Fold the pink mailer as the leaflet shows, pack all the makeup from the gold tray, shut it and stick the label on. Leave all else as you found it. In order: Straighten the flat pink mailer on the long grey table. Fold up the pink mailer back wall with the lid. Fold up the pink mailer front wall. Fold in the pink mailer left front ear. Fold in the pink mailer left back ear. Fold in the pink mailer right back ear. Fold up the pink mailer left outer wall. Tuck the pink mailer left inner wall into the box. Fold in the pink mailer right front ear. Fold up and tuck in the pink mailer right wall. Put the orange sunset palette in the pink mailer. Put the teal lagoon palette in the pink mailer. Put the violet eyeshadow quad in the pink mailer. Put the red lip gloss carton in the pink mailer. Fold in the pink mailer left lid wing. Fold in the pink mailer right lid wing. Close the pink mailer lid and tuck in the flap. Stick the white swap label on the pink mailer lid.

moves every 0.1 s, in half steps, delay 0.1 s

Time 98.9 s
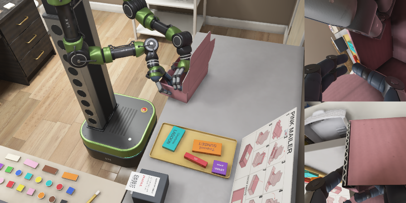C548 R499766498553577463552505585006t500488645i512512646m488510645e396712515 L511755491471539413559579516007t500503638i512479647m488479646e459708599

Lt500544510
Lt500548509
Lt500548509
Lt500547508
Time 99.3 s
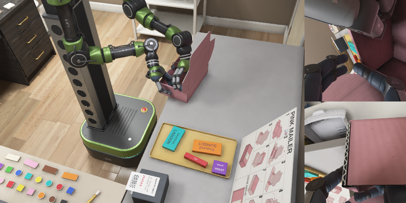C548 R499766498553576463552505585006t500488645i512512646m488510645e396712515 L511754491471539413559579516010t500506640i512479647m488479646e459708599

Lt500547507
Lt500547507
Rt500511495i500494498m500488494 L487520505
Rt500519491i500488495m500482491 L490488503i500502499m500502500
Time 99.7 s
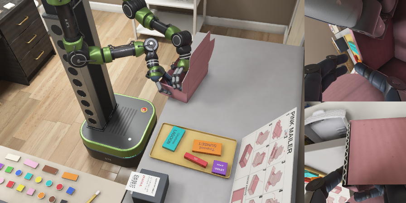C548 R499766498553576463552505585006t500488645i512512646m488510645e396712515 L511754491471539413559579516012t500508640i512479647m488479646e459708600

Rt500520490i500487495m500481490 L496460514506498506500t500547506i500499499m500499500
L505444534507492508500t500542505i500501500m500501500
Rt500519490i500487495m500480490 L516444565509484511500t500536502i500497500m500498500
Rt500522488i500485493m500478488 L521452594508478514500t500520499i500497500m500497500
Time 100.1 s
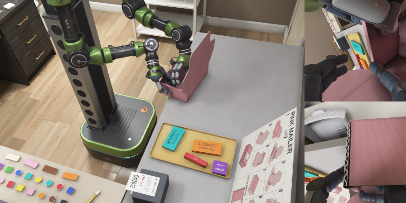C548 R499766498553577463552505585004t500489645i512511646m488510644e396712515 L511747495472541413555581521053t500549648i512479647m488479647e457709602

R513498495500498500500t500520489i500486494m500479489 L524456613507472517500t500481498i500503499m500503499
R538498486500494500500t500517492i500489496m500481491 L526464623508470518500t500504498i500497500m500496500
R561498475500490500500 L526474621505468520500t500497498m500497500
R575498467500490500500 L527484606498464522500t500497499i500494501m500494501
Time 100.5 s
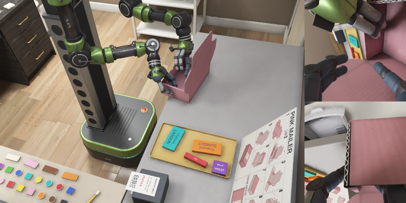C548 R504766496554577465550505587004t500489645i512511646m488510644e399712516 L516740514483543411543584532055t500549646i512477646m488477646e451711611

R583500465499488498500t500520490i500487495m500479489 L528492594494462522500t500491499m500496500
R583498465499488498500t500523488i500485494m500477488 L528496587490460524500t500489500i500496500m500496500
R583498465499488498500t500525486i500483492m500476486 L526496587488460523500t500488500
R581498464500488500500t500522488i500486494m500478488 L526496587488460523500t500496499i500499499m500499499
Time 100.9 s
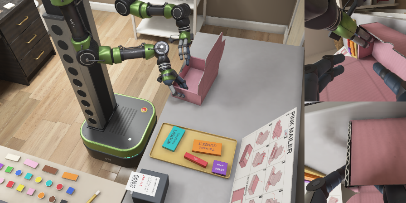C548 R516766491556577468545505589004t500489645i512511646m488509644e406712517 L520739527495539408527589536050t500540646i512473647m488473647e446712616

R581498464500488500500t500516493i500491497m500482491 L525496585488460523500t500491498i500506498m500506498
R582498466500490500500t500518491i500489496m500480490 L527496586488460523500t500498500i500496500m500496500
R583498465499490498500t500521489i500487494m500479488 L527496586488458523500
R583496465499490498500t500523487i500485493m500477487 L529496585488458523500t500500501i500495501m500495501
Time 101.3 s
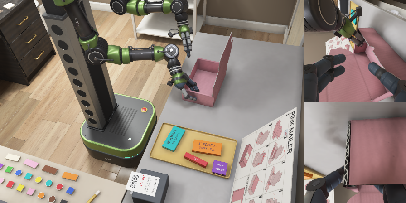C548 R530766485558577472539505592004t500489645i512511646m488509644e417711517 L525739540511532406507594533042t500532645i512473646m488473646e439712620

R567496472500490500500 L527496586490460524500t500502500i500495500m500495500
R540496482t500517492i500490496m500482491 L528496587490460524500t500501500i500498500m500498500
R518498495t500508496i500495498m500491496 L528496587488460523500t500504500i500496500m500496500
R506498503497500502500t500499500i500501500m500500501 L529498589488458523500t500501500i500499500m500499500
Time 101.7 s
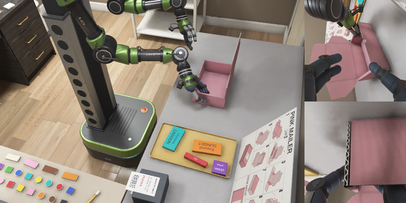C548 R540766481559577474534505594004t500489645i512511646m488509644e428708515 L531738556531529409485595526049t500534645i512468646m488467646e433712621

R503498505494502506500t500498500i500502500m500502500 L529498589488458523500t500504500i500496500m500496500
R505500504493504508500t500501500i500501500m500500499 L529498589489460522500t500501500i500499500m500499500
R504500500495504507500t500500499i500501500m500501500 L529496589488460523500t500504500i500495500m500496500
R505498497498502508500m500501500 L530498591488460523500t500501500i500499500m500499500
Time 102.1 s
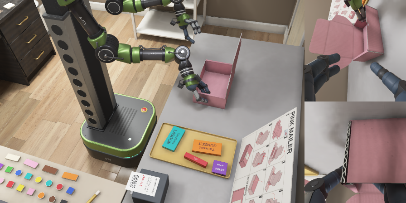C548 R541766482556578472535509593008t500487645i512513646m488511644e430708516 L536738569545528415470594516054t500536645i512465646m488465646e431711621

R503494496502500508500t500493500i500507500m500508501 L530498591488458523500t500504500i500495500m500495500
R501486497511498508500t500495500i500504500m500507501 L529500592489458522500
R501476497521496504500t500491501i500508500m500510502 L522498572492466518500t500503500
R500466496531494503500t500497500i500502500m500503501 L512498546
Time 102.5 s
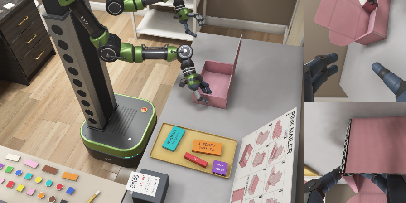C548 R542764481553581475534506594020t500481645i512518647m488518646e433707515 L542738585561530426455589500062t500540645i512461646m488461646e430711619

R500458496537494505500t500494501i500506500m500505501
R499452494539496504500t500499500i500502500m500501500 L501500506
R499446494537504505500t500495500i500505500m500505500
R498444492534514504500t500499500i500501500m500501500
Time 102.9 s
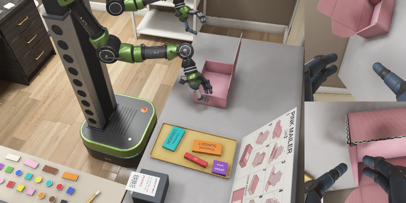C548 R542758481551586493533488594028t500477645i512522647m488522646e433707512 L543738588563531429453588497063t500540645i512460646m488460646e430711619

R497440490531524506500t500496500i500504500m500505500
R496438489529530507500t500499500i500501500m500501500
R492452477520524512500t500495500i500506500m500506500
R483478461510510517500t500499500i500501500m500501500
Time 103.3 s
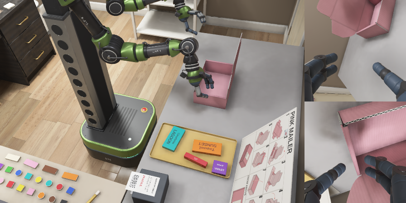C548 R541749479549587500544476586034t500474645i512525647m488525646e437705510 L543738588563531429453588497063t500540645i512460646m488460646e430711619

R476502449500496521500t500494500i500507500m500507500
R471514440495488524500t500498500i500501500m500501500
R470518439494484522500t500493500i500507500m500507500
R469518437493482525500t500498500i500501500m500501500
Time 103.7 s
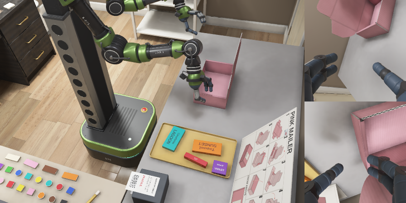C548 R538749472538592501546480586042t500470645i512529647m488529647e441703507 L543738588563531429453588497063t500540645i512460646m488460646e430711619

R465516442493482525500t500493500i500508500m500508500
R461512444493482525500t500498500i500501500m500501500
R457510448495484524500t500492500i500508500m500508500
R452508451496484525500t500499500i500501500m500501500
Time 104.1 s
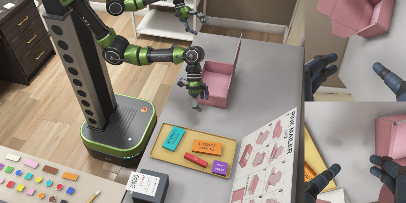C548 R532752462525597501539489591052t500465645i512534647m488534647e442702504 L543738588563531429453588497063t500540645i512460646m488460646e430711619

R447506454496484525500t500492500i500508500m500508500
R444504453497482527500t500499500i500501500m500501500
R445504455497482527500t500492500i500508500m500508500
R445504455496484525500i500506500m500506500
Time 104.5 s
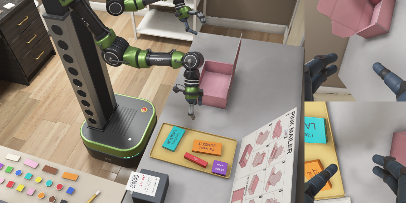C548 R524753454511599501531495595062t500459646i512539647m488539647e442702501 L543738588563531429453588497063t500540645i512460646m488460646e430711619

R455502465497488520500
R471502477498492513500 L498498501
R485500490
hold
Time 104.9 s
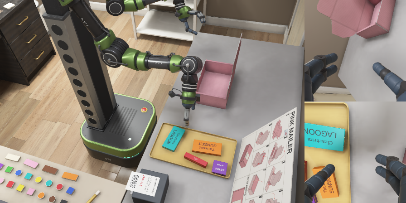C548 R517754449501600500525500597073t500454646i512544647m488544647e442702500 L543738588563531429453588497063t500540645i512460646m488460646e430711619

hold
hold
B501499500
R498498501 B508494500
B520485500
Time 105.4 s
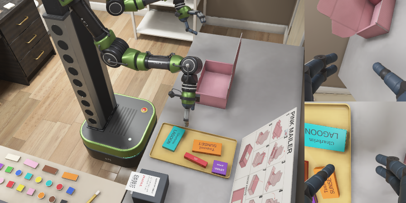C548 R517754448500600500525500597073t500454646i512544647m488544647e442702498 L543737587563531429453588497063t500540645i512460646m488460646e431711617

B532476499
L505502488501500502500 B540469499
B543467499
B541469499
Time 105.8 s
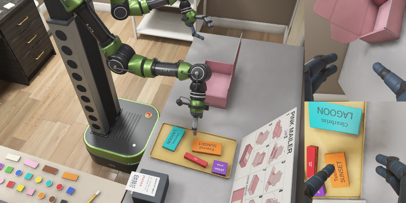C548 R526754433500600500525500597073t500454646i512544647m488544647e450701487 L553738572563531428453588497063t500541645i512460646m488460646e439711606

B533476499
B521485500
hold
hold
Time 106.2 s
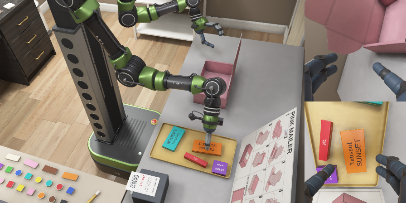C548 R535755419500600500525500597073t500454646i512544647m488544647e459702471 L562738557563532429453588497063t500541645i512460646m488460646e448711590

hold
hold
hold
hold
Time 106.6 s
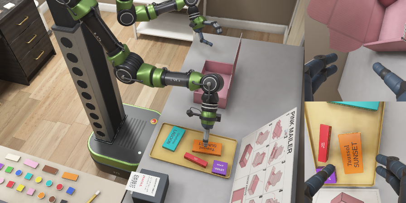C548 R534753421500600500525500597073t500454646i512544647m488544647e459702472 L560737560563531428453588497063t500541645i512460646m488460646e448711591

hold
hold
hold
hold
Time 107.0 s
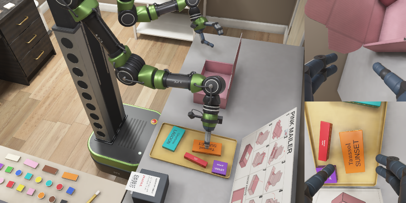C548 R534754420500600500525500597073t500454646i512544647m488544647e459701471 L561738559562531428453588497063t500541645i512460646m488460646e449711590

hold
hold
hold
R497504499
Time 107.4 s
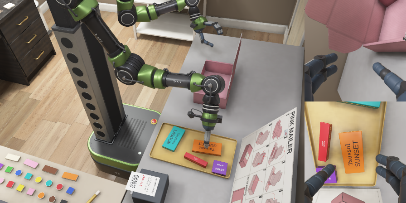C548 R534754420500600500525500597073t500454646i512544647m488544647e459701471 L561738559563531428453588497063t500541645i512460646m488460646e448711590

R496528498
R496556493
R497572490
R498574492
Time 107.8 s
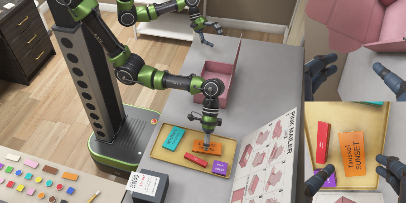C548 R534759420500600500525500597073t500454646i512544647m488544647e459701471 L561738559563531428453588497063t500541645i512460646m488460646e448711590

R497566495
R496554498
R497534499
hold
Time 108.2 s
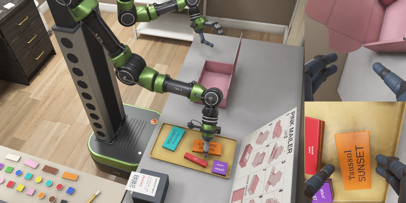C548 R534770419500600500525500597073t500454646i512544647m488544647e460701470 L561738559563531428453588497063t500541645i512460646m488460646e448711590

hold
Rt500504500i500496500m500496500
R498500501t500505500i500495500m500495500
hold
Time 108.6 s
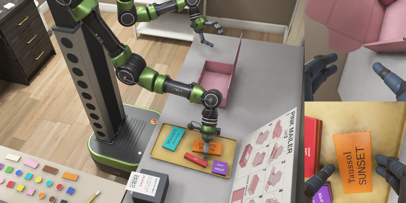C548 R534771419500600500525500597069t500456646i512542647m488542647e460701470 L561738559563531428453588497063t500541645i512460646m488460646e448711590

Rt500505500i500495500m500495500
Rt500505500i500495500m500495500
Rt500505500i500495500m500495500
Rt500505500i500495500m500495500
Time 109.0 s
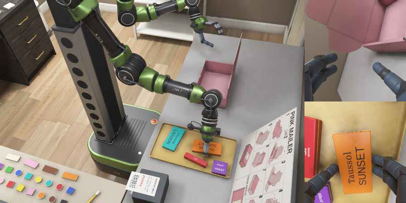C548 R534771419500600500525500597059t500461646i512537647m488537647e460701470 L561738559563531428453588497063t500541645i512460646m488460646e448711590

Rt500505500i500495500m500495500
Rt500501500i500499500m500499500
Rt500504499i500497499m500497499
Rt500509498i500494499m500494499
Rt500512497i500491498m500491498
R500494500t500511498
R500476500t500511498i500490498m500490498
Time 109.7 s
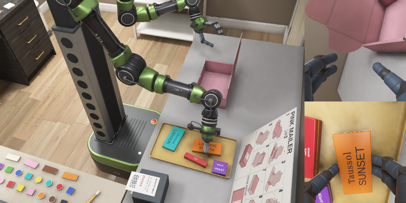C548 R534771419500600500525500597054t500464645i512535647m488535646e460701470 L561738559563531428453588497063t500541645i512460646m488460646e448711590

R498454501m500490499
R498438501
R498434501
R498450501
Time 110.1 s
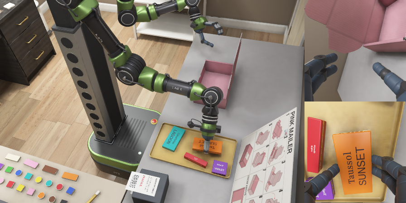C548 R534765419500600500525500597053t500465645i512535646m488535647e459701471 L561738559563531428453588497063t500541645i512460646m488460646e448711590

hold
hold
hold
hold
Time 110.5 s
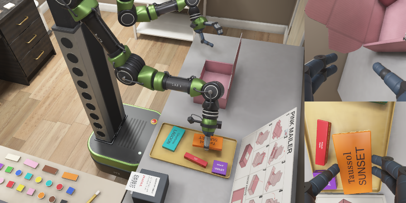C548 R534760419500600500525500597053t500465645i512535646m488535647e459701471 L561738559563531428453588497063t500541645i512460646m488460646e448711590

R497482536503486501500
R496466571503470501500
R495454601504456500500
R495450613504450500500
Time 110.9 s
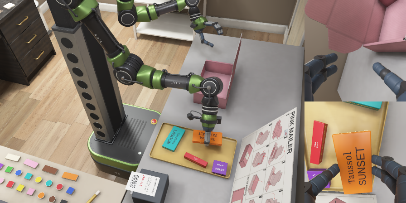C548 R534757425500600501516499599053t500465645i512535646m488535647e457702473 L561738559563531428453588497063t500541645i512460646m488460646e448711590

R498454618504448500500
R501460619505448502500
R503468620505448502500
R504476622504448500500
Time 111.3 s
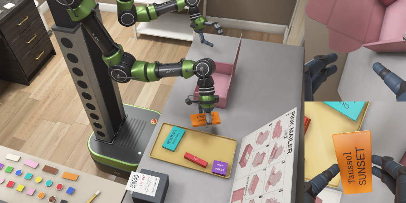C548 R534750446499600503484496599053t500465645i512535646m488535647e449707481 L561738559563531428453588497063t500541645i512460646m488460646e448711590

R507482622503448501500
R511486625502448499500
R519488623502450499500
R527492620502450499500
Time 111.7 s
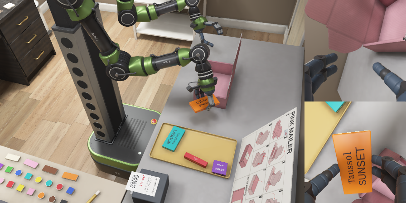C548 R536747466498600504457496590053t500465645i512535646m488535647e446708486 L561738559563531428453588497063t500541645i512460646m488460646e449711590

R535494618502450499500
R541498617501448497500
R545500617501448497500
R548502618498448497500
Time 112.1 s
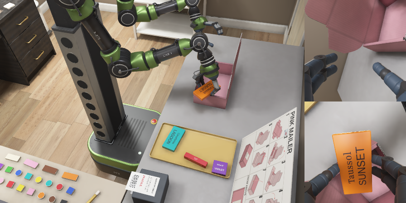C548 R543747485497600503433496574053t500465645i512535646m488535647e448708490 L561738559563531428453588497063t500541645i512460646m488460646e449711590

R550504617498448497500
R549506615498450497500
R549510610500452496500
R545520601500456496500
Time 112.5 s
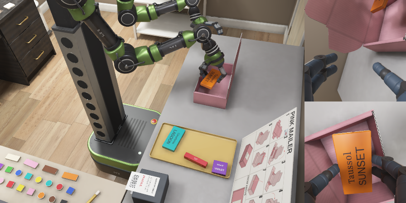C548 R550748501498600501417498556053t500465645i512535646m488535647e452706494 L561738559563531428453588497063t500541645i512460646m488460646e449711590

R536538581500464496500
R526558559500472496500
R513578536
R505590518
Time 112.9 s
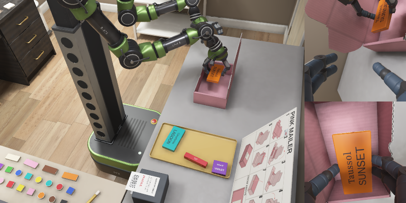C548 R557757514500600500407500537053t500465645i512535646m488535647e457704498 L561738559563531428453588497063t500541645i512460646m488460646e448711590

R499590507
R498580501
R497554499
hold
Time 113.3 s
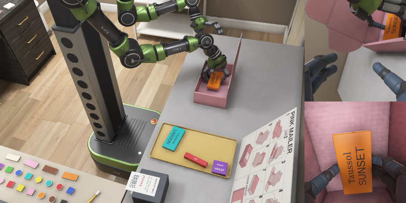C548 R557770515500600500407500536053t500465645i512535646m488535647e458703499 L561738559563531428453588497063t500541645i512460646m488460646e448711590

R497510499
hold
hold
hold
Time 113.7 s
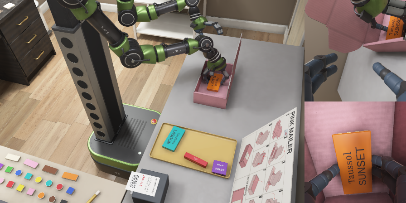C548 R557771515500600500407500536053t500465645i512535646m488535647e458703499 L561738559563531428453588497063t500541645i512460646m488460646e448711590

hold
hold
R498496497
hold
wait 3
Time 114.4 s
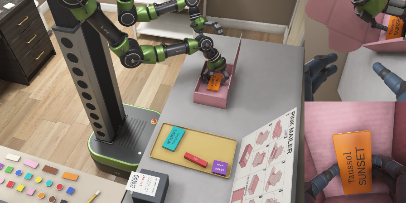C548 R557771515500600500407500536054t500464645i512535646m488535647e457703499 L561738559563531428453588497063t500541645i512460646m488460646e449711590

Rt500505499i500495499m500495499
Rt500501500i500499500m500499500
Rt500499500i500502500m500502500
Rt500498500i500503500m500503500
Rt500496500i500504500m500504500
Rt500495500i500505500m500505500
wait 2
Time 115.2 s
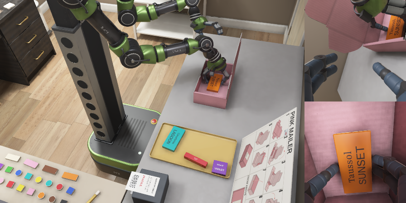C548 R557771515500600500407500536062t500460645i512539647m488539647e457703499 L561738559563531428453588497063t500541645i512460646m488460646e449711590

hold
hold
R497476499
R497436499
R493404492
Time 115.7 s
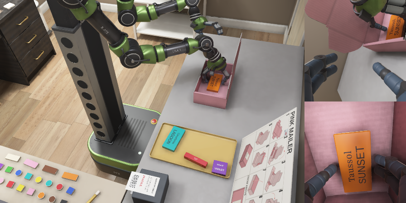C548 R557770515500600500407500536066t500458645i512541647m488541647e457703499 L561738559562531428453588497063t500541645i512460646m488460646e449711590

R487394477498502501500
R474408455498504501500t500499501i500501500
R463430431497508502500
R452452408495512503500t500498500m500501500
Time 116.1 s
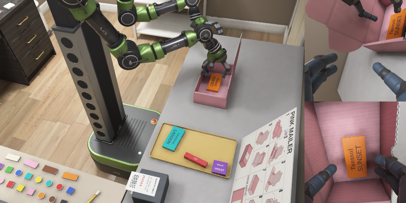C548 R554753509500600499408500538067t500457646i512542647m488541647e454705497 L561738559562531428453588497063t500541645i512460646m488460646e449711590

R447468390495514503500t500499500i500501500
R444480380495516503500t500499500m500502500
R442488377495516503500i500501500
R443492376495516503500t500499500i500502500
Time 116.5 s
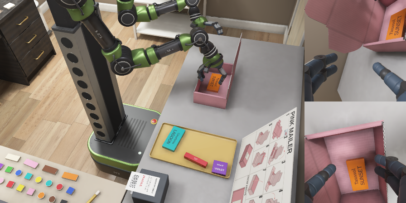C548 R547749494499600497410500544069t500456646i512542647m488542647e448707493 L561738559562531428453588497063t500541645i512460646m488460646e449711590

R443496376493516504500m500501500
R440498378493516504500t500499500m500501500
R431504383493516504500t500499500
R421506389493516504500t500499500i500501500m500502500
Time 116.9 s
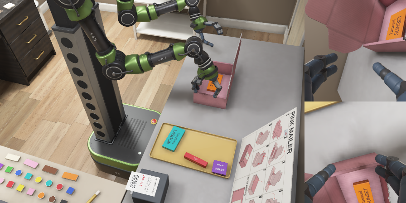C548 R538748474497600495415500552071t500455646i512544647m488543647e441710488 L561738559562531428453588497063t500541645i512460646m488460646e449711590

R411508396495516503500t500499500
R404510400493516504500t500498500i500502500
R400512405493516504500
R399514408494516506500m500501500
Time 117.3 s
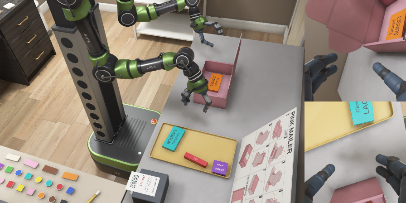C548 R524750457494600492420500560074t500454646i512545647m488545647e431711486 L561738559562531428453588497063t500541645i512460646m488460646e449711590

R399514408496516505500
R399514408496516505500t500499500i500501500m500502500
R400512405493514504500
R415510422493512504500m500501500
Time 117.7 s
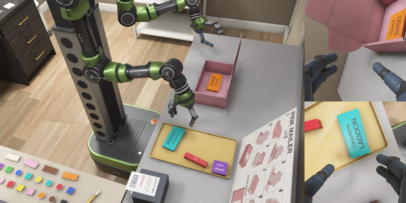C548 R508752442491599491425500567076t500453646i512546647m488546647e421712488 L561738559562531428453588497063t500541645i512460646m488460646e449711590

R445506451
hold
hold
hold
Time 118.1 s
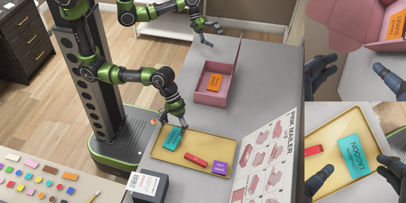C548 R499754433489599489428500570076t500453646i512546647m488546647e416712490 L561738559563531428453588497063t500541645i512460646m488460646e449711590

hold
hold
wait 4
R500530500
R500558500
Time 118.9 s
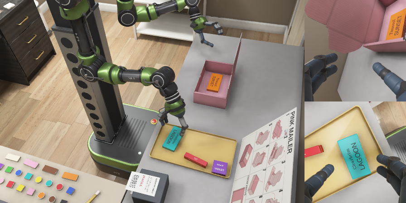C548 R499754433489599488428500570076t500453646i512546647m488546647e416712490 L561738559563531428453588497063t500541645i512460646m488460646e449711590

R499576498
R499576498
R499566498
R498556501
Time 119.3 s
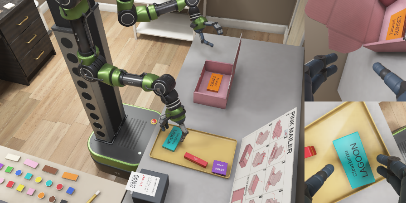C548 R500766433489599489428500570076t500453646i512546647m488546647e416712490 L561738559563531428453588497063t500541645i512460646m488460646e449711590

R498536501
hold
hold
Rt500504500i500496500m500496500
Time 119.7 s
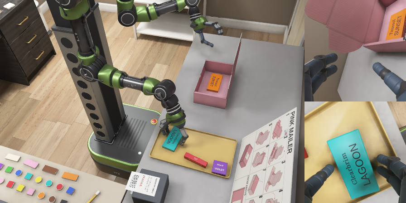C548 R500771433489599488428500570076t500453646i512546647m488546647e416712490 L561738559563531428453588497063t500541645i512460646m488460646e449711590

Rt500505500i500495500m500495500
Ri500495500
Rt500505500i500495500m500495500
Rt500505500i500495500m500495500
